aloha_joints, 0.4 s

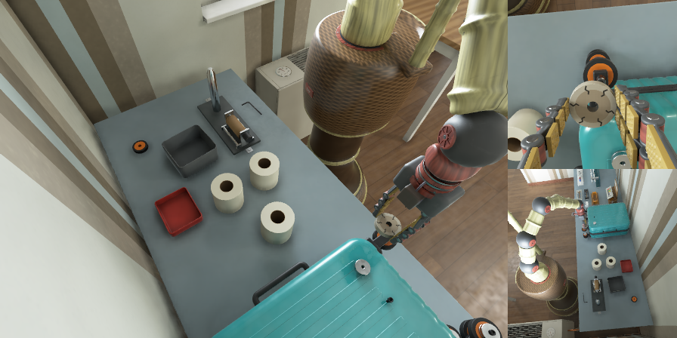R joints -67 28 25 82 -3 43 57, 295 590 243, 5 0 -100, -21 98 -1, 52. Torso joints 321. Base. Camera 652 736 828, -17 -54 -83, -95 32 -2
[-1.165, 0.497, 0.435, 1.427, -0.059, 0.755, 0.999, 0.40, 0.321, 0.000, 0.000, 0.000]

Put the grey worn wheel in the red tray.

[-1.115, 0.300, 0.538, 1.601, -0.574, 0.499, 1.472, 0.32, 0.323, 0.000, 0.000, 0.000]
